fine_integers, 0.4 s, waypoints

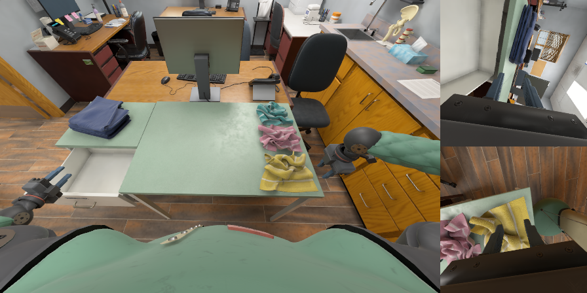R 408 -444 938, 0 0 -100, -100 1 0, 44. L 418 709 899, 96 -2 -26, 26 0 96, 40. Base. Head 0 54. Camera 127 1 1511, 58 0 -81, 0 -100 0
40794,-44376,93823,-22042,22355,60,4365,41780,70902,89896,14112,13858,10553,3974,0,0,0,-16,9486

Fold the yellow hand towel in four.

40596,-44582,92747,-22149,22272,72,4365,53218,59868,93882,15193,14780,9741,3974,-4,1,0,-18,9485
